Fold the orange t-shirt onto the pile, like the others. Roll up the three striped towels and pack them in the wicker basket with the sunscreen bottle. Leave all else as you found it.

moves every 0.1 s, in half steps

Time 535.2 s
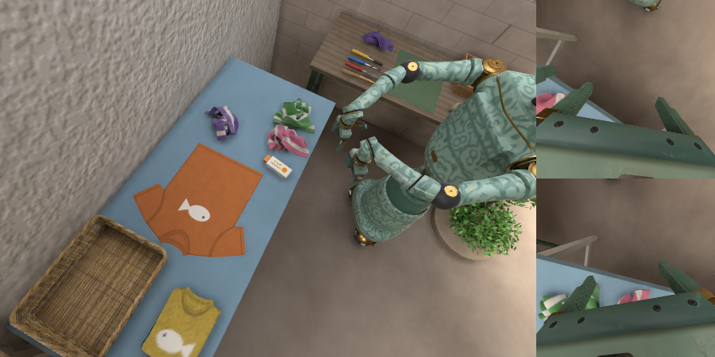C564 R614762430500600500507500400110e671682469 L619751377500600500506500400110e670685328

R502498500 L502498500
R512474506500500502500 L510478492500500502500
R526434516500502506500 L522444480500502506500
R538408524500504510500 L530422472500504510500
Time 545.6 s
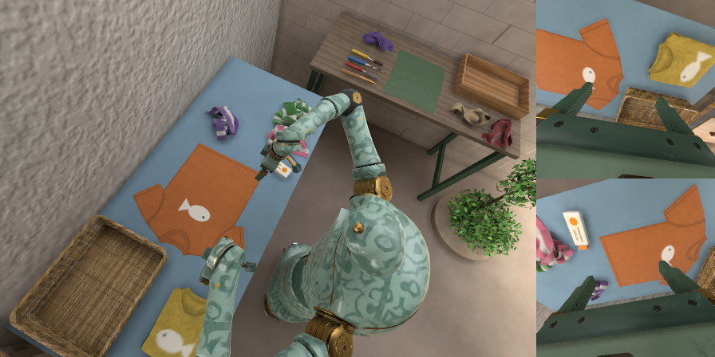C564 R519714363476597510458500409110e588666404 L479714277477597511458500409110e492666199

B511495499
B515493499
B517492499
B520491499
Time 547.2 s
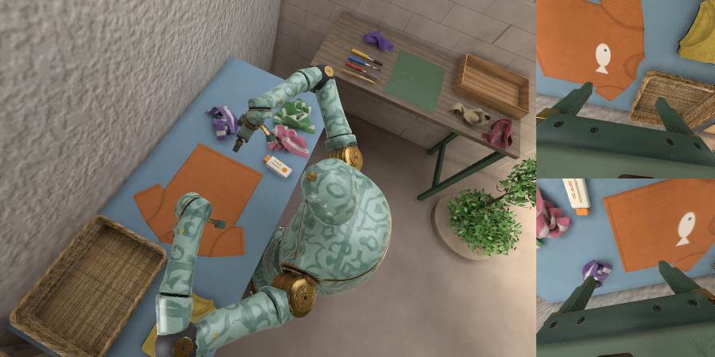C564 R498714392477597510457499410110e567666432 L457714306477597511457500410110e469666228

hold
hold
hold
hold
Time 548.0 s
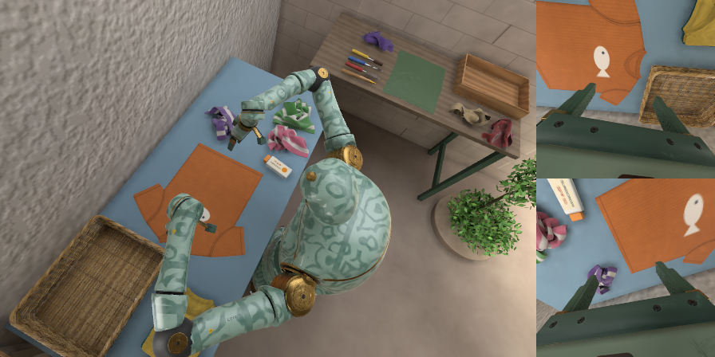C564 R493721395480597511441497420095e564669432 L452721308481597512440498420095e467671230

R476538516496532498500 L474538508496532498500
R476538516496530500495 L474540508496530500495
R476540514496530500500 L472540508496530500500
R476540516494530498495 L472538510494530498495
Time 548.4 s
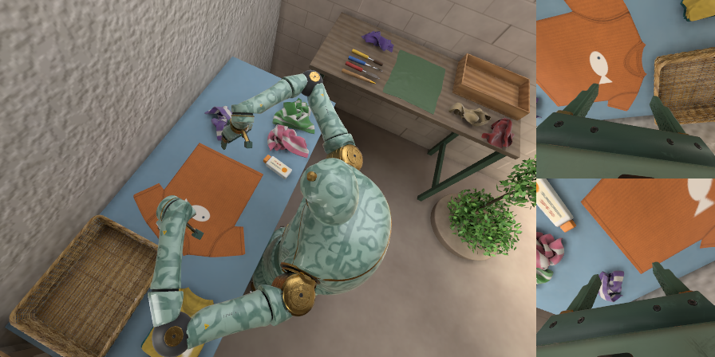C564 R488730398485598512423496436085e558674431 L445730310485598512423496437085e464679232

R476538516494530498500 L472538508494530498500
R476538516496530500496 L472540508496530500496
R476540514496530500500 L472540508496530500500
R476540514496530498495 L474540508496530498495
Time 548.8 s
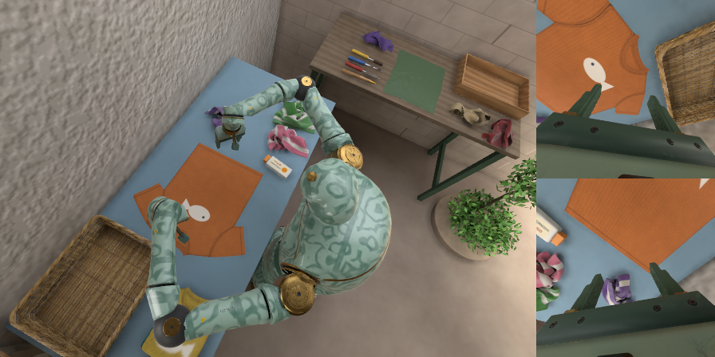C564 R482740402489599511410495457076e553679430 L439739312490599511410495457076e462686235

R476538516496530498500 L472538508496530500500
R476538516494530500495 L472538508494530500495
R476538516494532500500 L474540508494530498500
R474540514496532498495 L474540508496532500495
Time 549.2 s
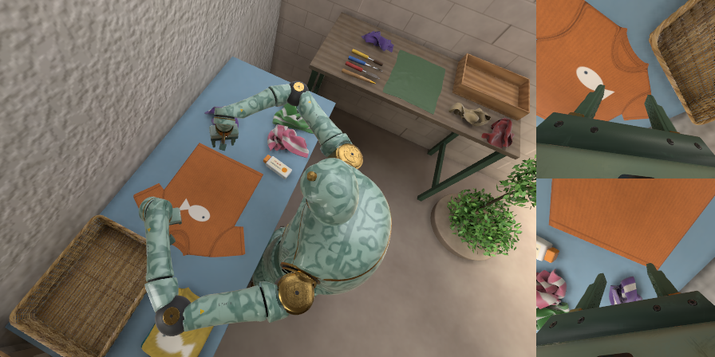C564 R476748406493599509402495480066e548685428 L433748314494599509402495479066e461693241

R474540514496530498500 L472538506496532500500
R476538514496530500495 L472538508496530498495
R476538516496530500500 L472538508496530500500
R474538514496530500495 L472540508494530500495
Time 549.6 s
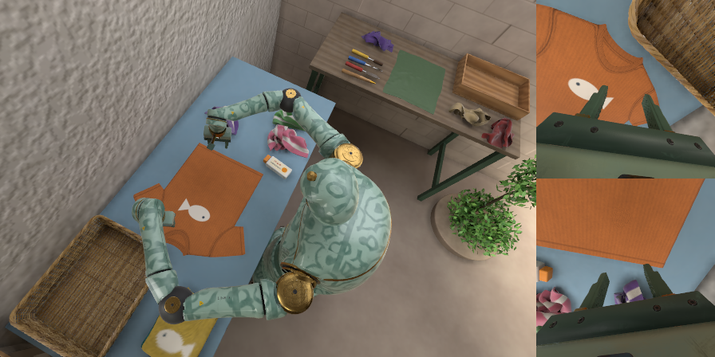C564 R470758409497600506400496504056e543691425 L426757315497600506400496504056e460699246

R474538514496530500500 L470538508494530500500
R476538514496530498495 L470538508496530500495
R476538514494530498500 L472538508496530500500
R474538514494530500495 L472538508494530500495
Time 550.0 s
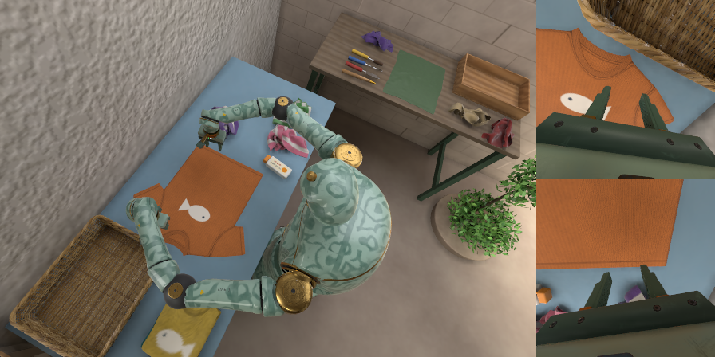C564 R465766412499600502404499527046e537698420 L419766317499600503404499527046e460705255

R474538516496530500500 L472538508494530500500
R476536514496528500500 L474536506496528500500
R486522508498518500500 L484522504498518500500
hold
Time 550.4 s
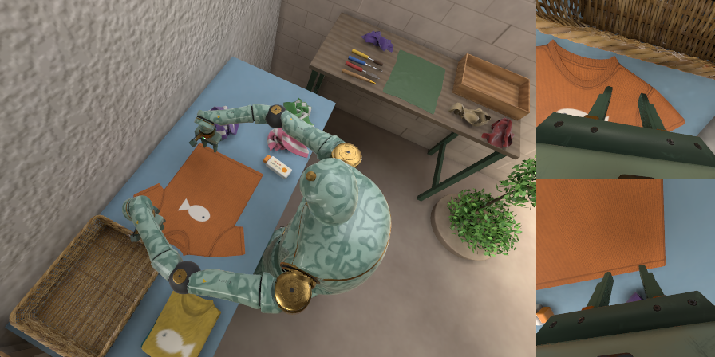C564 R460773414501600499410501543046e532703414 L415773318501600500410501543046e462709265

hold
hold
hold
hold
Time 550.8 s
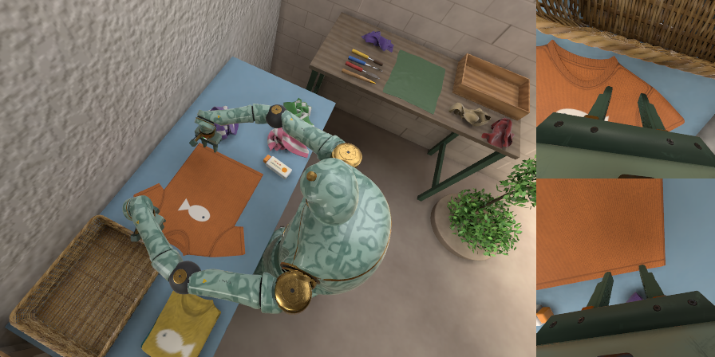C564 R461773414500600500410500543046e532703414 L415773318500600500410500543046e462709265

R500516504 L498516500
R500534510 L496534502
R500542510 L496542504
R500538510 L496538502
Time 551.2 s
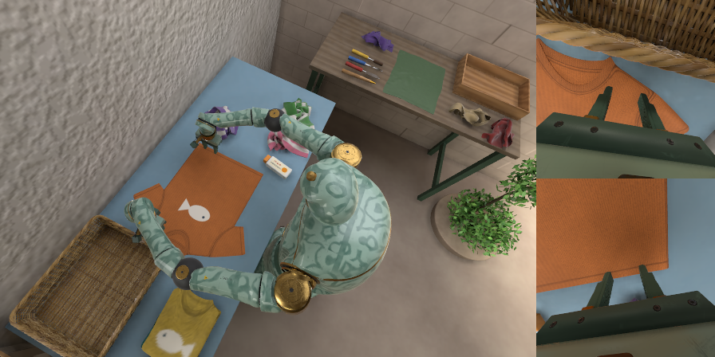C564 R460780416501600500410501543046e531707412 L414780319501600500410501543046e463712267

R500526506 L498526500
R500514502 L500514498
R500510498 L502510500
R502508498 L502508500
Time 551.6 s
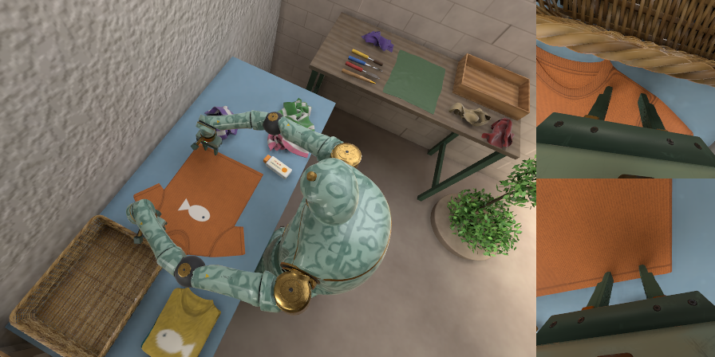C564 R460784417500600500410500543046e530710410 L414784319501600500410501543046e464714269

R502504500 L500504500
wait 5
L502498500
hold
L502498498
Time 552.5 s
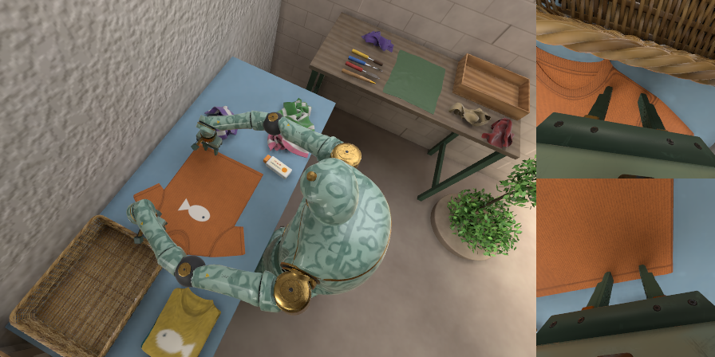C564 R460784417500600500410500543046e530710410 L414784319500600500410500543046e464715269

hold
hold
R502500500 L500502500
R502504500 L500504500
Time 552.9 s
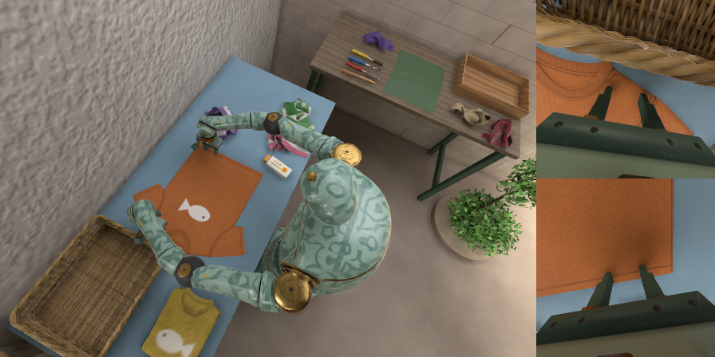C564 R460785417500600500410500543046e530710410 L414784319500600500410500543046e464715269

L502504500
R500500498
hold
hold
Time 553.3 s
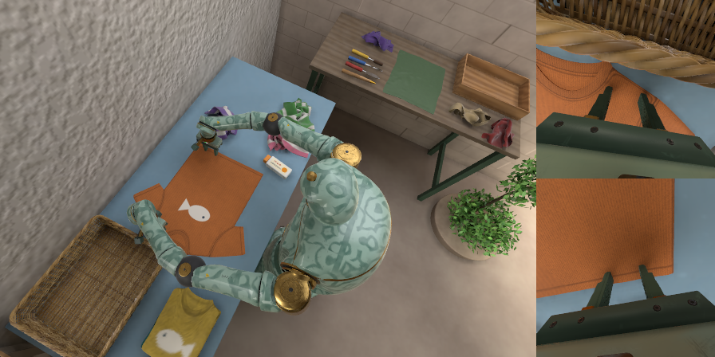C564 R460785417500600500410500543046e530711410 L414785319500600500410500543046e464715270

R502504500 L500502500
R502506500 L500504500
hold
L502500500
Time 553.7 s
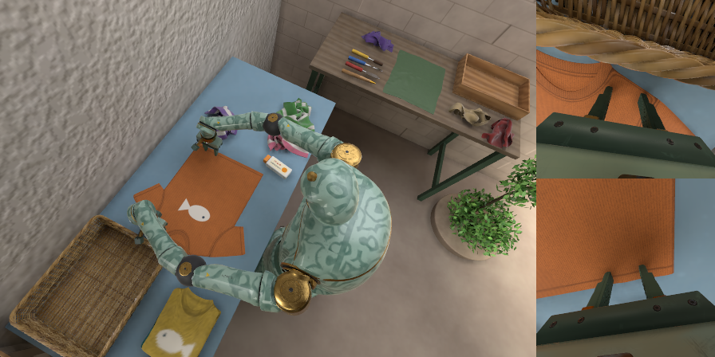C564 R460785417500600500410500543046e530711410 L414786319500600500410500543046e464715270

hold
hold
R500504500500500500493 L500500500500500500493
hold
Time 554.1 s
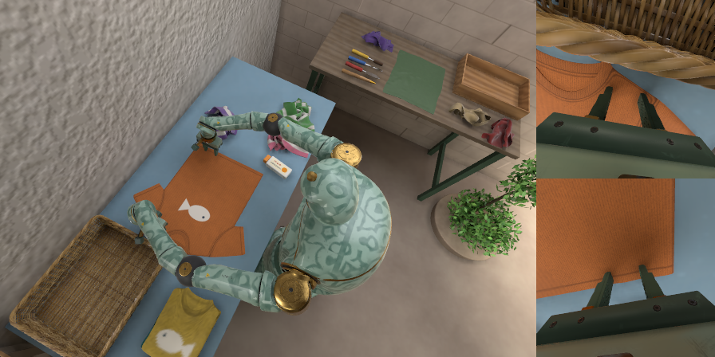C564 R460785417500600500410500543044e530711410 L414786319500600500410500543039e464716270

hold
hold
R502504498500500500495 L500500500500500500496
hold
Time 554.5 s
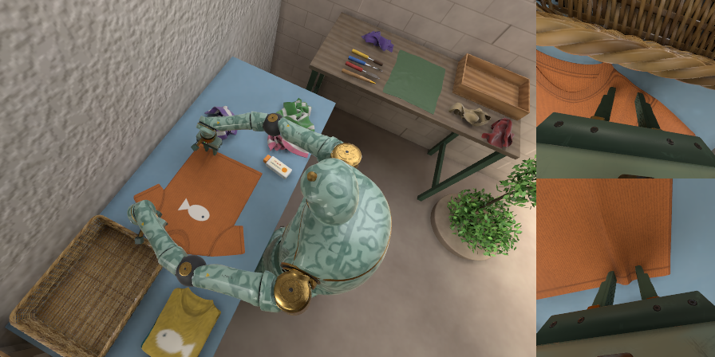C564 R460785417500600500410500543034e530711410 L414786319500600500410500543035e464716270

R502504500
R502504500500500500495 L500500500500500500494
hold
hold
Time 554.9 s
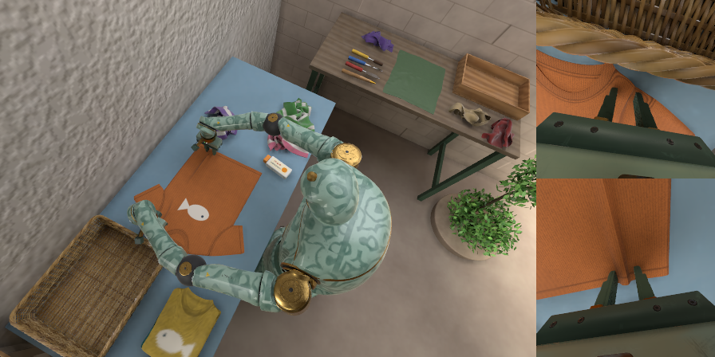C564 R460785417500600500410500543030e530711410 L414786319500600500410500543029e464716270

hold
R502504500500500500494 L502500500500500502495
hold
L500500498
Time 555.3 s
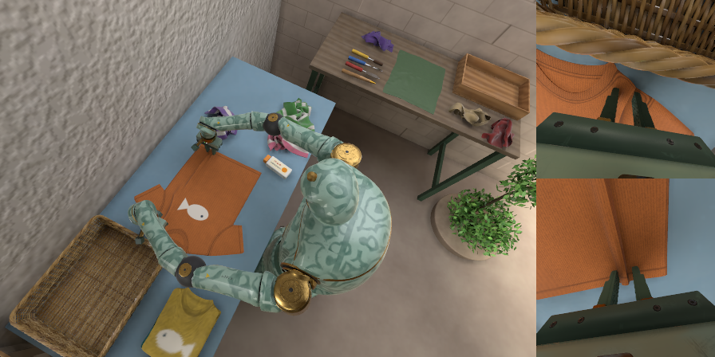C564 R460785417500600500410499543024e530711410 L414786319500600500410500543024e464716269

hold
R502504500500500500495 L500500500500500500495
hold
hold
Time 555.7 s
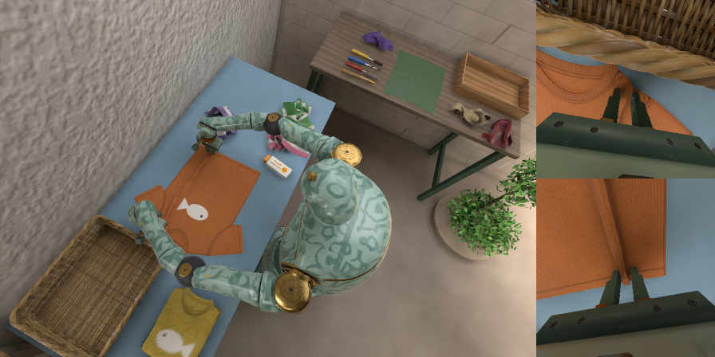C564 R460785417499600500410499543019e530711410 L414786319500600500410500543019e464716269

hold
R502504500500500498494 L500500500500500500494
hold
hold
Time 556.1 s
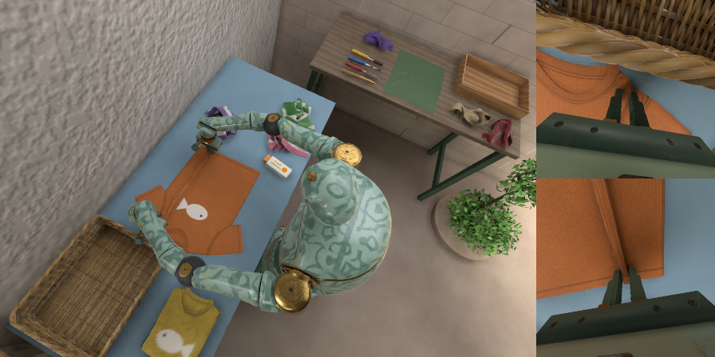C564 R460785417500600500410500543014e530711409 L414786319500600500410500543014e464716269

hold
R502504500500500500496 L500500500500500500496
hold
hold
hold
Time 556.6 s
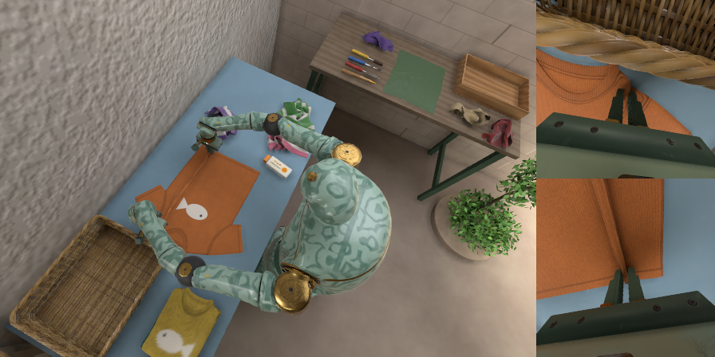C564 R460785417500600500410500543010e530711410 L414786319500600500410500543009e464716270

R502504500500500500496 L502500500500500500497
hold
R502504500500500500503 L500500500500500500503
hold
R502504500500500500495 L500500500500500500495
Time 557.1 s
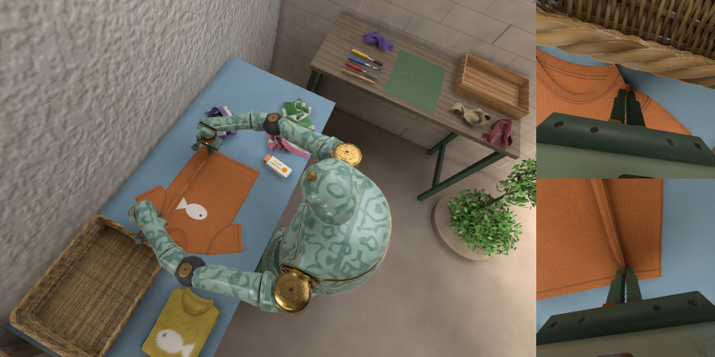C564 R460785417500600500410500543005e530711410 L414786319500600500410500543005e464716269

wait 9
L500502500
hold
hold
R502496500 L500494500
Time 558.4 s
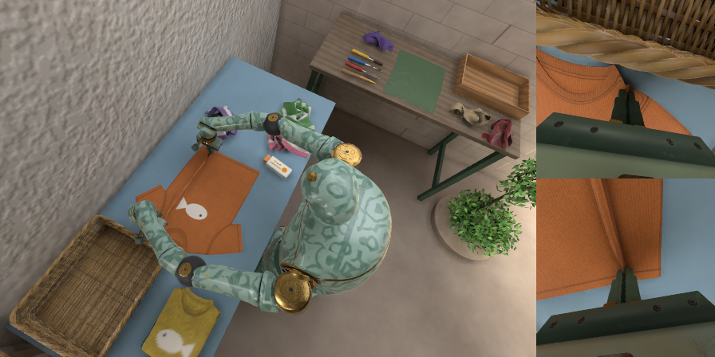C564 R460785417500600500410500543003e530711410 L414786319500600500410500543003e464716270

R502488500 L500484500
R502482500 L500480500
R502478500 L502478500
R500478500 L500478500
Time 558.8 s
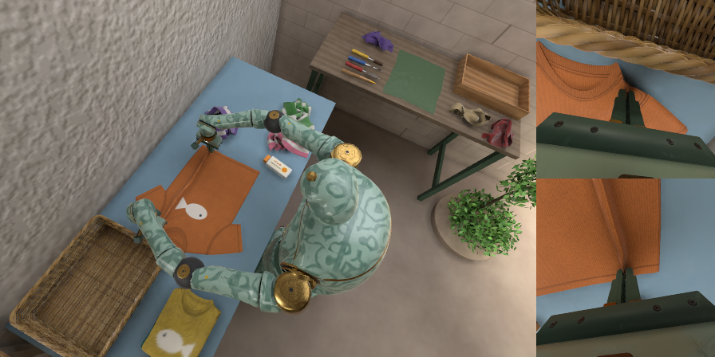C564 R460782417500600500410500543003e531709411 L414782319500600500410500543003e464714268

R500478500 L500476498
R502468500500500502500 L502468498500500502500
R502456500502500504500 L502456500502500504500
R502450500502500506500 L502450500504500506500e488472476
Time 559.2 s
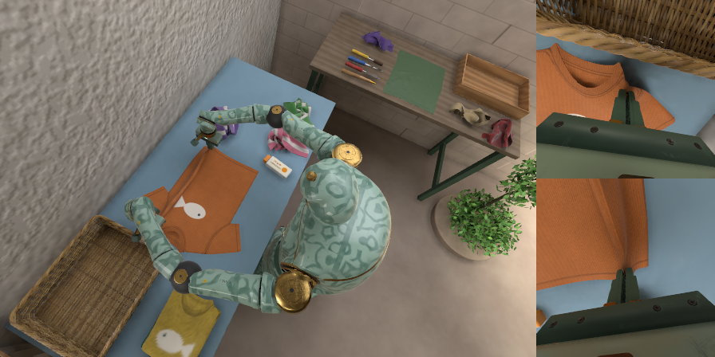C564 R460775417498600501410498543003e533704415 L414775319498600501410498543003e462711265

R500450498502500506500 L500452500504500506500
R502452500502500506500 L500452498502500506500
R502452500502500506500 L502452500502500506500
R502452500502500506500 L502450500502500506500
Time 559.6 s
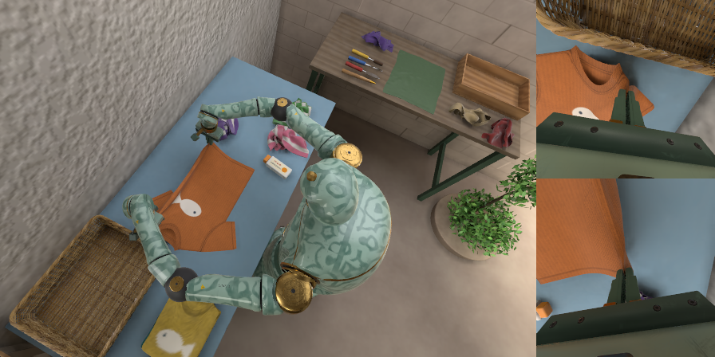C564 R460763417493600503410492543003e536698419 L414763319492600503410492543003e461705260

R500450500504500506500 L500450500504500506500
R498446500506500508500 L498446500504500508500
R498440500506500512500 L498440500506500510500
R500436500506500514500 L498436500506500512500
